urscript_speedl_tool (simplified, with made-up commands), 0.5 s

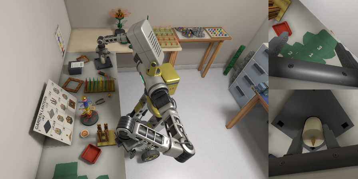R -262 1060 1313, 0 100 -1, 98 0 -19, 43. L -5 784 309, -1 100 0, 59 0 -81, 110. Base. Camera 1925, 4 76 65, 100 -5 0

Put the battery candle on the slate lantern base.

right: speedl(in_tool([0.001, -0.001, 0.011, 0.00, 0.00, 0.00]), a=5)
right: rq_move(170)
left: speedl(in_tool([0.000, 0.000, 0.000, 0.00, 0.00, 0.00]), a=5)
left: rq_move(0)
set_base([0.000, 0.000, 0.000])
